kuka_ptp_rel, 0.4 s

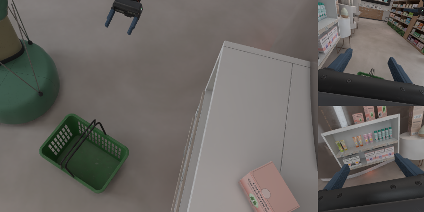R joints 47 67 -38 138 41 -35 -137, 674 -200 1098, 78 62 -11, 62 -78 2, 110. L joints -7 37 42 127 -72 76 -42, 537 489 984, 60 -78 -19, -80 -60 -7, 88. Torso joints 551. Camera 1340 109 2193, -32 26 -91, 51 86 6

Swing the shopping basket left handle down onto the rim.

L: PTP_REL {A1 -4.04, A2 -3.08, A3 -5.44, A4 -1.18, A5 -5.22, A6 0.03, A7 -6.73}
L: GRIP(77.9)
